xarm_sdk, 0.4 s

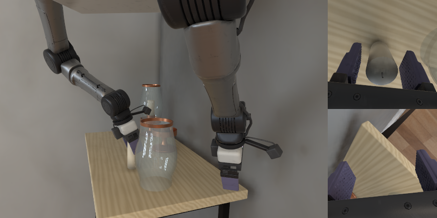R 35 -301 92, 39 -16 -91, -89 18 -41, 94. L 198 20 81, 23 -30 -93, -80 -59 0, 60. Base. Camera -573 -208 351, 97 16 -16, 16 -99 2
right.set_servo_cartesian([34.9, -300.9, 92.0, -155.4, -4.2, -103.5])
right.set_gripper_position(850)
left.set_servo_cartesian([198.1, 20.1, 80.8, -179.8, -22.0, -53.6])
left.set_gripper_position(546)
base.move(0.0, 0.0, 0.0)

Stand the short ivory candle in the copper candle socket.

right.set_servo_cartesian([34.9, -300.7, 91.9, -155.4, -4.2, -103.4])
left.set_servo_cartesian([198.2, 20.3, 65.2, -179.8, -22.1, -53.6])
